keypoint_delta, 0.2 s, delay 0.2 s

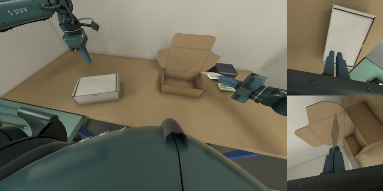R 363 300 339, -57 16 81, 0 98 -19, 0. L -273 260 428, -1 100 2, 17 2 -99, 6. Base. Head 14 52. Camera 460, 0 78 62, 100 0 0

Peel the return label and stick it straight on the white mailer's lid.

R392499536483506487484497489 L500500500501500495499500504 B500500500
